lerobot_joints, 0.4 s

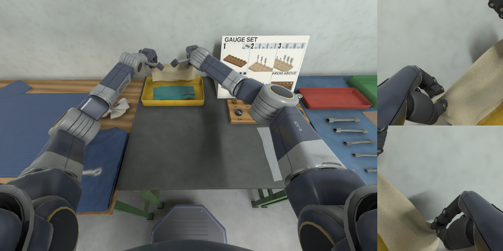R joints -1 80 -79 32 30 -32 46, 816 -10 151, 47 0 -88, 87 19 46, 0, tips 11 47 120, 22 48 125, 4 59 125, -13 47 122, -28 61 109. L joints 20 70 -61 42 38 -29 14, 818 185 136, 48 0 -88, -86 19 -47, 0, tips 17 -44 121, 21 -58 126, 5 -55 124, -13 -52 122, -27 -54 109. Torso joints 571. Base. Head 0 54. Camera 109 1 582, 58 0 -82, 0 -100 0
{"right_j1.pos": -1.2, "right_j2.pos": 80.0, "right_j3.pos": -79.1, "right_j4.pos": 31.6, "right_j5.pos": 30.5, "right_j6.pos": -32.5, "right_j7.pos": 45.5, "right_grip.pos": 0, "right_thumb_x.pos": 11.0, "right_thumb_y.pos": 46.8, "right_thumb_z.pos": 120.2, "right_index_x.pos": 22.0, "right_index_y.pos": 47.6, "right_index_z.pos": 124.8, "right_middle_x.pos": 4.1, "right_middle_y.pos": 58.9, "right_middle_z.pos": 124.7, "right_ring_x.pos": -12.6, "right_ring_y.pos": 46.8, "right_ring_z.pos": 121.8, "right_little_x.pos": -28.0, "right_little_y.pos": 61.0, "right_little_z.pos": 108.5, "left_j1.pos": 19.6, "left_j2.pos": 70.3, "left_j3.pos": -61.0, "left_j4.pos": 42.1, "left_j5.pos": 38.0, "left_j6.pos": -29.2, "left_j7.pos": 13.6, "left_grip.pos": 0, "left_thumb_x.pos": 16.8, "left_thumb_y.pos": -44.3, "left_thumb_z.pos": 121.5, "left_index_x.pos": 20.9, "left_index_y.pos": -58.0, "left_index_z.pos": 125.8, "left_middle_x.pos": 4.5, "left_middle_y.pos": -55.4, "left_middle_z.pos": 124.0, "left_ring_x.pos": -12.6, "left_ring_y.pos": -51.6, "left_ring_z.pos": 122.1, "left_little_x.pos": -27.5, "left_little_y.pos": -53.9, "left_little_z.pos": 109.1, "t1.pos": 570.7, "forward.pos": 0.0, "left.pos": 0.0, "turn_left.pos": 0.0, "pan.pos": 0.1, "tilt.pos": 54.4}

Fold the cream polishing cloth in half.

{"right_j1.pos": -2.0, "right_j2.pos": 78.7, "right_j3.pos": -80.1, "right_j4.pos": 29.8, "right_j5.pos": 28.9, "right_j6.pos": -30.4, "right_j7.pos": 47.6, "right_grip.pos": 0, "right_thumb_x.pos": 17.8, "right_thumb_y.pos": 61.4, "right_thumb_z.pos": 113.4, "right_index_x.pos": 18.8, "right_index_y.pos": 32.0, "right_index_z.pos": 117.5, "right_middle_x.pos": 4.1, "right_middle_y.pos": 52.5, "right_middle_z.pos": 121.9, "right_ring_x.pos": -12.7, "right_ring_y.pos": 47.1, "right_ring_z.pos": 121.9, "right_little_x.pos": -27.6, "right_little_y.pos": 60.9, "right_little_z.pos": 108.5, "left_j1.pos": 19.1, "left_j2.pos": 69.4, "left_j3.pos": -62.6, "left_j4.pos": 40.2, "left_j5.pos": 37.8, "left_j6.pos": -26.6, "left_j7.pos": 14.5, "left_grip.pos": 0, "left_thumb_x.pos": 17.9, "left_thumb_y.pos": -58.3, "left_thumb_z.pos": 115.3, "left_index_x.pos": 20.0, "left_index_y.pos": -44.1, "left_index_z.pos": 120.6, "left_middle_x.pos": 4.7, "left_middle_y.pos": -51.5, "left_middle_z.pos": 122.2, "left_ring_x.pos": -12.6, "left_ring_y.pos": -51.5, "left_ring_z.pos": 122.1, "left_little_x.pos": -27.4, "left_little_y.pos": -54.2, "left_little_z.pos": 109.1, "t1.pos": 570.9, "forward.pos": 0.0, "left.pos": 0.0, "turn_left.pos": 0.0, "pan.pos": 0.0, "tilt.pos": 54.4}
